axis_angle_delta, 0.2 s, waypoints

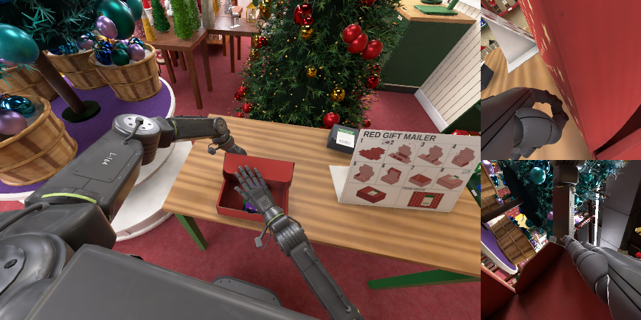R 425 72 135, 65 47 -60, 31 56 77, 25, tips 46 87 62, 23 121 81, 4 129 85, -15 123 81, -34 105 69. L 545 146 66, -19 3 -98, -11 99 5, 0, tips 28 -65 79, 24 -92 102, 5 -34 54, -8 -32 49, -19 -32 46. Base. Head 15 52. Camera 125 20 682, 60 16 -78, 26 -97 0

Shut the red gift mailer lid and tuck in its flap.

right position: -0.8 -0.1 -2.2; rotation: -0.43 -0.89 0.16 2.7; gripper: 2.4; index: 0.1 -0.1 0.2; middle: 0.0 0.0 0.0; ring: 0.0 -0.1 0.2; little: 0.1 -0.2 0.4
left position: 0.0 0.0 0.0; thumb: 0.0 0.0 0.0; index: 0.0 0.0 0.0; middle: 0.0 0.0 0.0; ring: 0.0 0.0 0.0; little: 0.1 0.0 0.0
base: 0.0 0.0 0.0
